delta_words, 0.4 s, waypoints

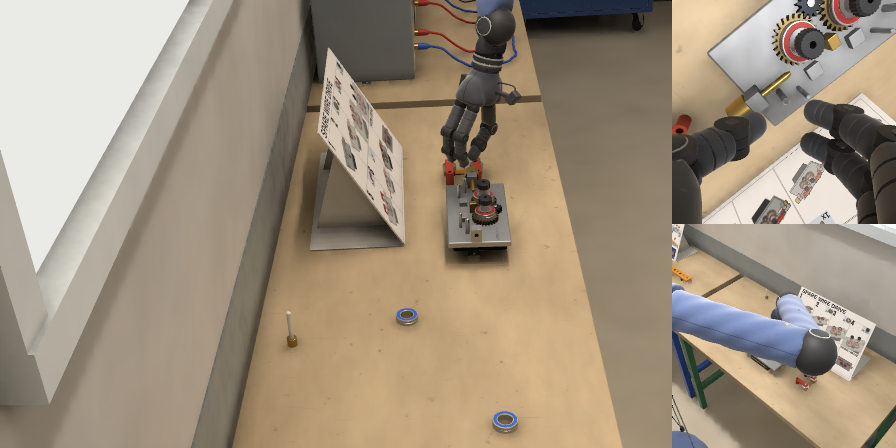R 183 986 1841, -24 96 -14, -65 -27 -70, 30, tips 0 -26 176, 15 26 178, -15 26 178. Base. Camera 1124, -4 52 85, 100 8 0

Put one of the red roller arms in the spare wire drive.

R left 16 down 21 away 89 tipnear 5 cw 31 open 1t500500500i500500500m500501499 B500500500
